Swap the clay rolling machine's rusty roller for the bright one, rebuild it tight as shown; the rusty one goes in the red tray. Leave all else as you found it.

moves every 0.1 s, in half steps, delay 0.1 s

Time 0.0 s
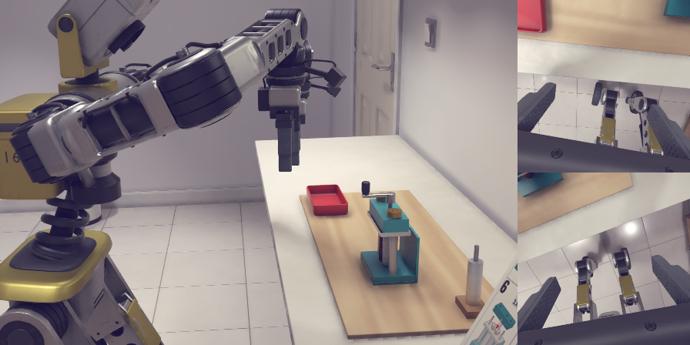C517 R509574515500600500492500400110e481531450 L516592588500600500493500400110e479548649

hold
R500494500 L500494500
R500480500e500482500 L500480500e500482500
R500464500e500464500 L500464500e500464500
R500456500e500456500 L500456500e500456500
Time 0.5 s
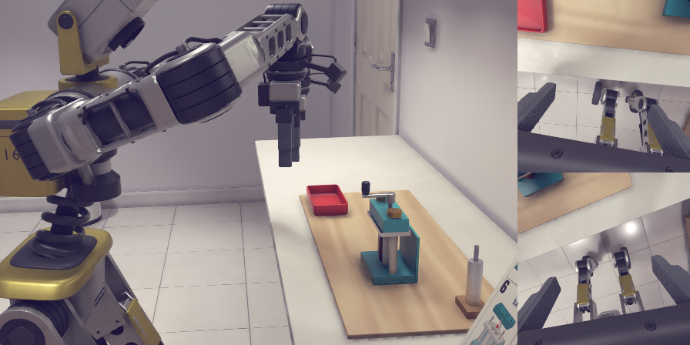C517 R510569515500600500492500400110e481527450 L517588588500600500493500400110e479544649

R500460500e500458500 L500460500e500458500
R500470500e500466500 L500470500e500466500
hold
hold
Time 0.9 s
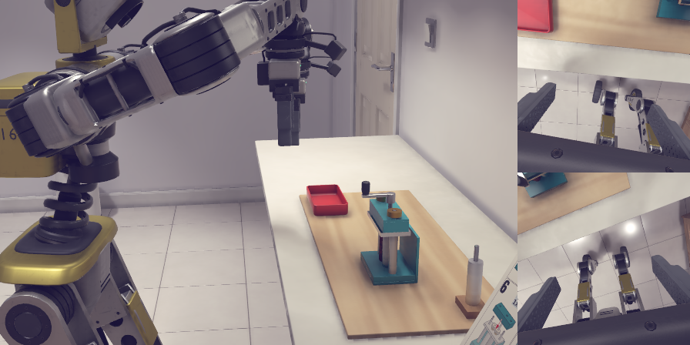C517 R509563515500600500492500400110e481520450 L516582588500600500492500400110e479538649

hold
hold
L500498500
B501500501
B509500505
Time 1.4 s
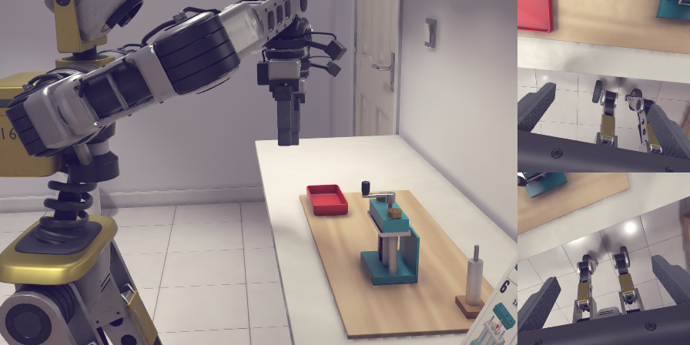C517 R510563515500600500492500400110e481520450 L516582588500600500493500400110e479538649

B523500513
B538501522
B549501528
B554501530
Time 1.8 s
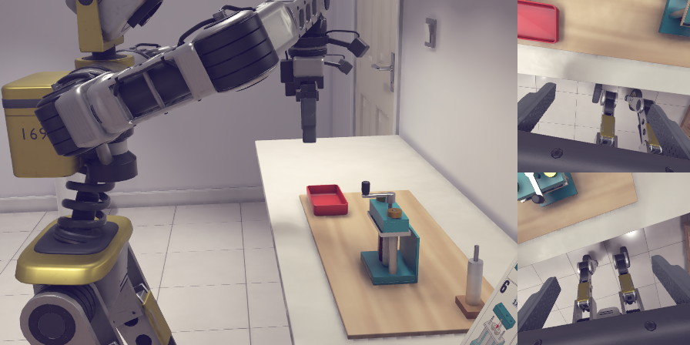C517 R522563519500600500497500400110e493520452 L526582592500600500497500400110e484538651

R500500502 B552501529
B544501525
B532501518
R496498498 B515501509
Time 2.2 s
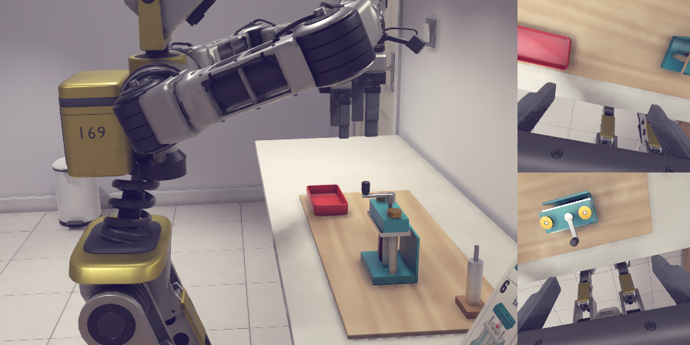C517 R547563529500600500506500400110e527520460 L544582601500600500506500400110e498538657

hold
hold
hold
hold
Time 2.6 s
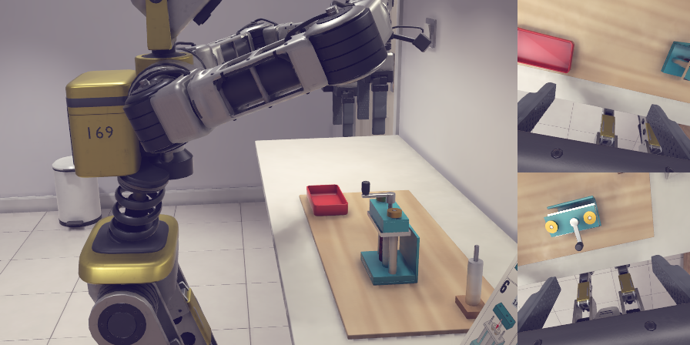C517 R547563529500600500506500400110e528520460 L543581602500600500506500400110e499538657

hold
hold
hold
E509502
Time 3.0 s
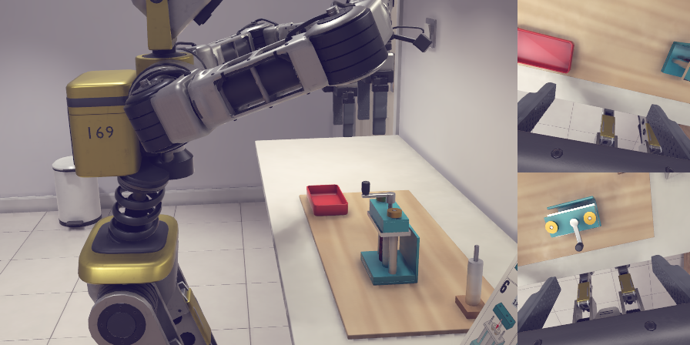C517 R547563529500600500506500400110e528520460 L544582602500600500506500400110e499538657

E527507
E541510
E540510
hold
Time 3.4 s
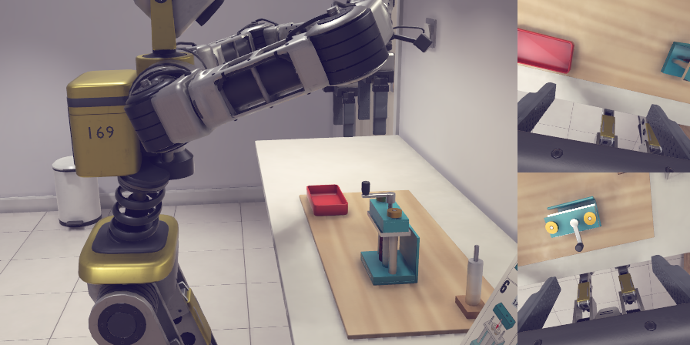C517 R547563529500600500506500400110e528520460 L544582602500600500506500400110e499538657

hold
hold
hold
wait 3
R491500471500526500480 L507500473500500500483
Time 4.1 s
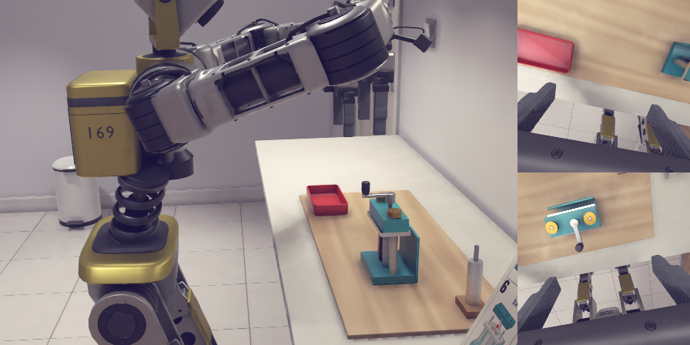C517 R547563529500600500506500400110e528520460 L544582602500600500506500400110e499538657

R480502439500554500460 L514500444500500500460
R470506410500576500472 L521502415500500500468
R466510397500592500478 L527506398500500500478
R463514392500598500500e429510404 L529510390
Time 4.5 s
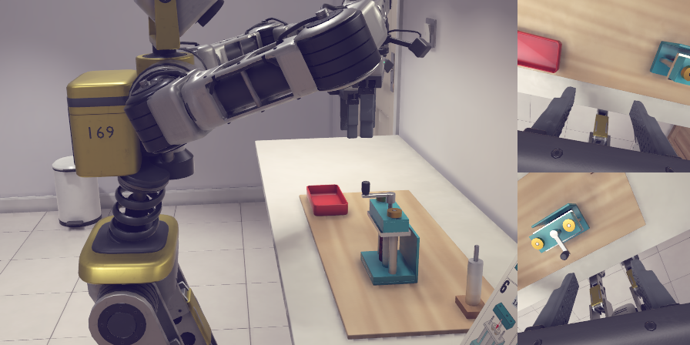C517 R543563517500600500471500404064e522521449 L547582591500600500506500400066e507537651

R463520390500600502492e419516408 L527514389500500500490e564492415
R463526392500600502500 L527518391e555496410
R463530398500596500500 L526522393500500498496e547500409
R471528417500580500500 L526528395
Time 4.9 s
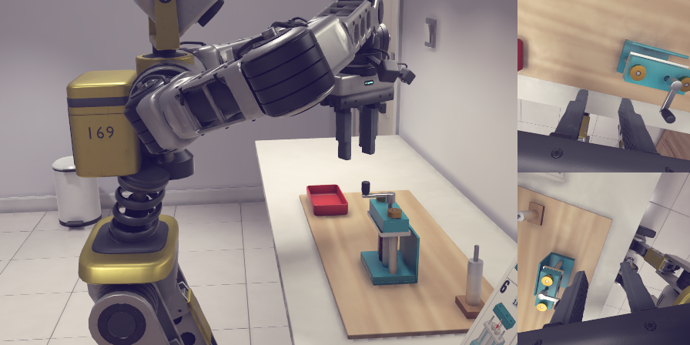C517 R535568493500600500413500450040e505525428 L553585567500600500506500400038e521536631

R478520439500560502500 L527528399
R490512467498532501500 L522526419498500500500
R498504491498510500497 L516520442
R500500500498500500497 L509510471
